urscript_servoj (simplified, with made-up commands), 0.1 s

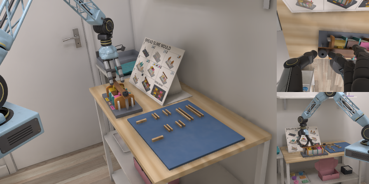R joints -14 41 -8 95 7 45 125, 766 102 128, 0 0 -100, -54 -84 0, 34, tips 0 -30 176, 30 100 174, 0 27 178, -30 100 174. Torso joints 495. Camera -215 -858 633, 71 57 -42, 58 -81 -11
servoj([-0.2385, 0.7189, -0.1334, 1.6526, 0.1197, 0.7769, 2.1881])
rq_move(198)
set_thumb([0.000, -0.030, 0.176])
set_index([0.030, 0.100, 0.174])
set_middle([0.000, 0.027, 0.178])
set_ring([-0.030, 0.100, 0.174])
set_torso([0.495])

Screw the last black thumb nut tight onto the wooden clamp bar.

servoj([-0.1606, 0.7152, -0.0243, 1.6531, 0.0176, 0.7698, 1.8136])
rq_move(189)
set_thumb([0.000, -0.033, 0.175])
set_index([0.030, 0.119, 0.161])
set_middle([0.000, 0.030, 0.177])
set_ring([-0.030, 0.119, 0.161])
